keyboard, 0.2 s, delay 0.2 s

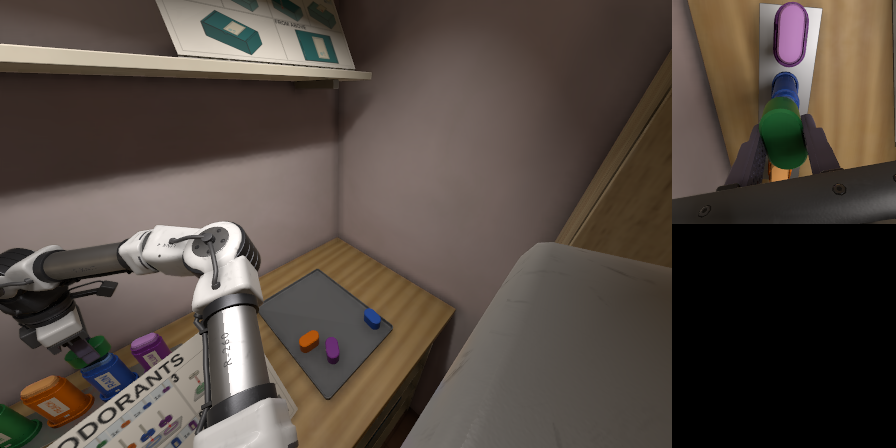R -537 483 280, 0 100 0, 79 0 -62, 35. Base. Head -42 31. Camera 653, 0 51 86, 100 0 0

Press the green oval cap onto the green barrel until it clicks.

> a44 f1 s32 e5 x10
